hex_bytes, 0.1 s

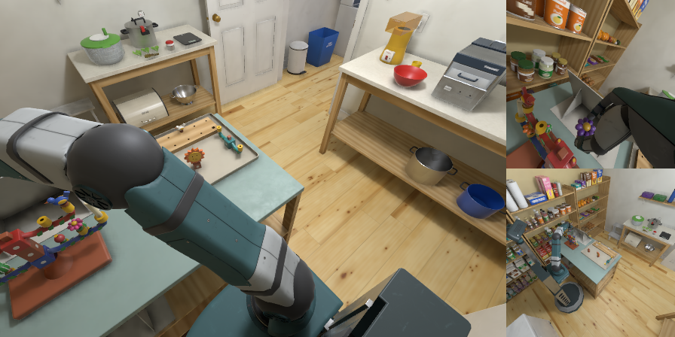R -623 467 283, -14 97 -21, -83 0 56, 22, tips 16 20 124, 15 70 125, 7 44 64. Base. Head -40 49. Camera 776, 0 75 66, 100 0 0

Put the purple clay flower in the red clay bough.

8EB7EF81781D8017A8ED5800800800800800800800800800800800800800800
